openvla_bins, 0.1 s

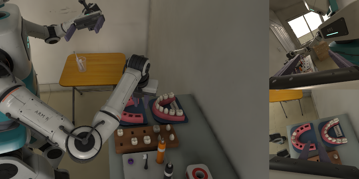R 29 62 913, 6 55 83, 97 17 -18, 32. L -225 -237 909, -6 65 -76, -95 19 24, 128. Base. Camera 690, 2 -80 -60

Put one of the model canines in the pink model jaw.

143 134 120 128 118 120 65 128 128 128 128 128 128 255 128 128 128
